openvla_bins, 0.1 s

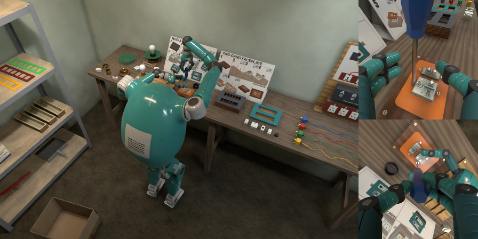R 56 -364 1884, 0 70 71, -93 26 -26, 14, tips 0 -17 145, 12 13 146, -12 16 146. L 49 -279 1974, 94 31 17, -12 73 -67, 49, tips 0 34 145, 12 -33 146, -12 -32 146. Base. Camera 2171, 0 -68 -73

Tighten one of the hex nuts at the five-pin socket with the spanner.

127 127 128 128 156 159 1 128 128 128 128 128 128 128 128 128 128 128 128 128 128 128 99 128 128 128 128 128 128 128 128 128 128 128 128
